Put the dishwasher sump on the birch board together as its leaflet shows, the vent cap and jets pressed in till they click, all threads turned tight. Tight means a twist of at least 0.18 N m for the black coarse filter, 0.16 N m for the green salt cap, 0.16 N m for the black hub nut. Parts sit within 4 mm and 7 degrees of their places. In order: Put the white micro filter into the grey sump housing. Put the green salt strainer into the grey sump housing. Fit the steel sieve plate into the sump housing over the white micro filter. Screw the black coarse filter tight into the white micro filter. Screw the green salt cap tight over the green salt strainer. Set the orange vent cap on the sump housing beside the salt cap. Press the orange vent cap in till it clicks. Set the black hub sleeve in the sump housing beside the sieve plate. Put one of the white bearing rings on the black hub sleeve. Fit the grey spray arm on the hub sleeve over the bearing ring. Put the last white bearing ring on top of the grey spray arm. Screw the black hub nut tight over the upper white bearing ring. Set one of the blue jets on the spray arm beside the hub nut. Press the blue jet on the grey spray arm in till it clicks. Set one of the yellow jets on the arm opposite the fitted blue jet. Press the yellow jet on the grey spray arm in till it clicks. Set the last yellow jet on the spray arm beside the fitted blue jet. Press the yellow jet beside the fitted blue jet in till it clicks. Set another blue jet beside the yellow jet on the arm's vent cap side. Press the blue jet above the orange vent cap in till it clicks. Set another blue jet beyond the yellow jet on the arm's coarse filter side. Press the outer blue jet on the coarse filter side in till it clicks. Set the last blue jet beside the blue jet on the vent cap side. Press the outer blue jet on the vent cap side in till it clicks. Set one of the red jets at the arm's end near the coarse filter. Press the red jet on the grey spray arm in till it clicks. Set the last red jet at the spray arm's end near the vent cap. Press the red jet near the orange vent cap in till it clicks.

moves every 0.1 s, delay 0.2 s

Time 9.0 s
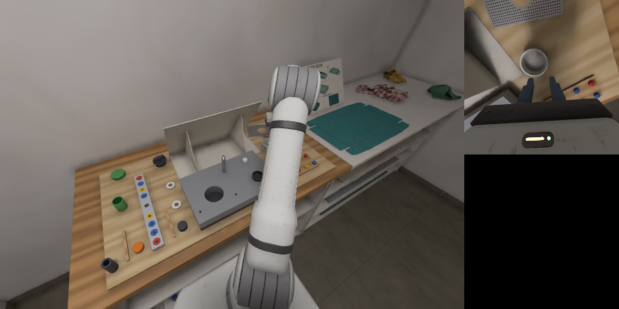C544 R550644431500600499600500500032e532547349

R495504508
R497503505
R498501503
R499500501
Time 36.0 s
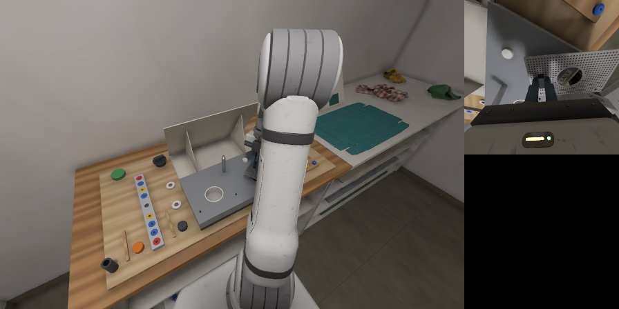C544 R518637373489597477590500456012e519523314

R455503468500480501500
R454503469499479500500
R453503470499478500500
R453502471500475501500
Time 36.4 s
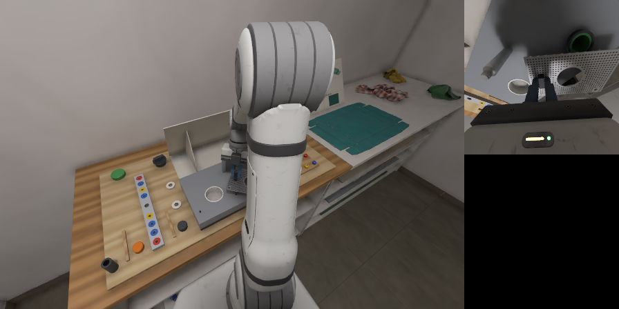C544 R501639361495597475598500481012e513521307

R453501473500473501500
R456500478499472500500
R461499484499473500500
R472498490499480501500
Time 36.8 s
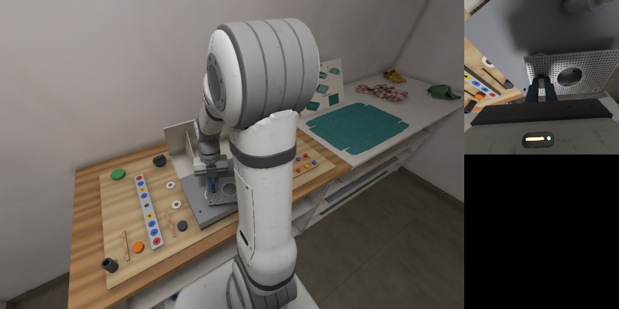C544 R479640348507597475597500525012e505520301

R484498495500487501500
R492498498500493500500
R495499500500496500500
R497499500500497500500
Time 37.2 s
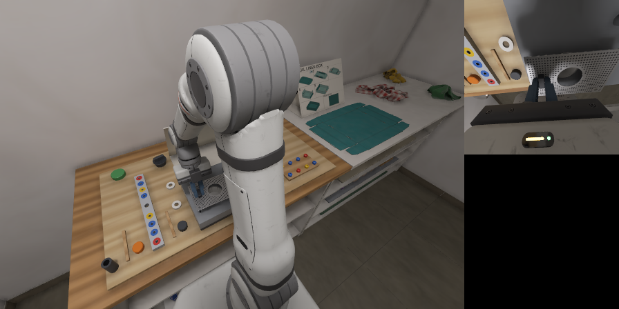C544 R471639345511597477589500546012e502520301

hold
hold
hold
hold
hold
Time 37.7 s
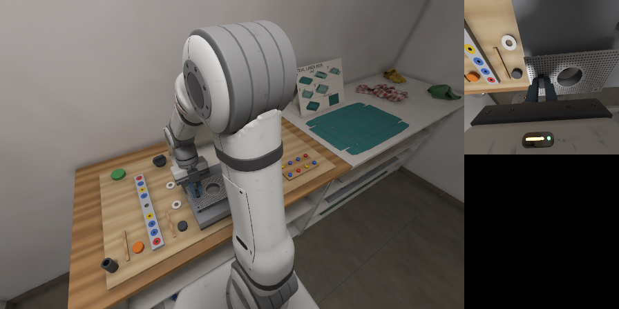C544 R470639345512597477587500549012e501520301

hold
R500508501
R501515502
R501515502499499499500
R501512501
R500510500500500500500
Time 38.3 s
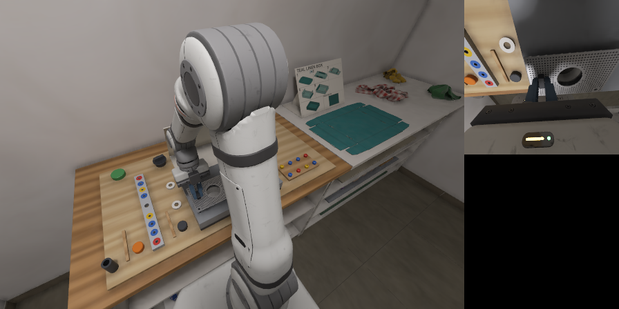C544 R470643345513596477587500549012e500521303

R500509500
R500505500
hold
hold
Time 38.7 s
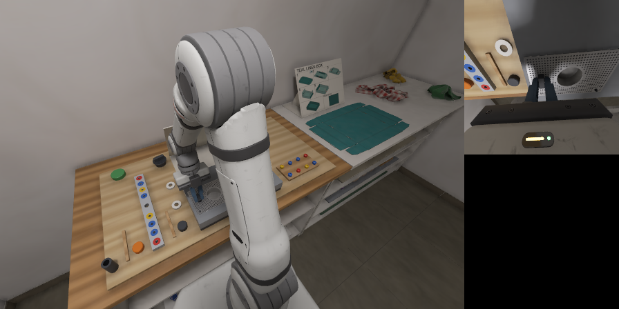C544 R470648345513596476587500549012e497522307

R500500500500500500511
hold
hold
hold
hold
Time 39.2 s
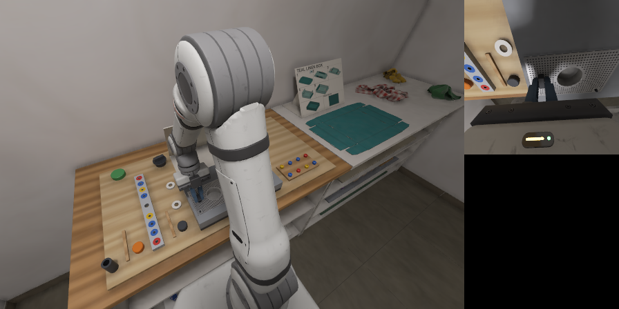C544 R470648345513596476587500549016e497522307

hold
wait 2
R500489500
R499480501500499500506
R491480503501496501500
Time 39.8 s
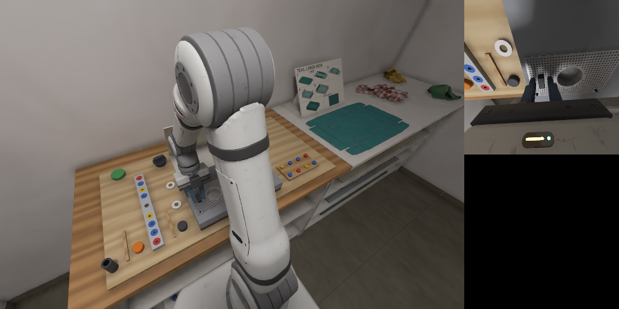C544 R470646345513596476587500549023e498522306

R480486507501492501500
R468488512502487501500
R459488516503483502500
R455488517503481502500
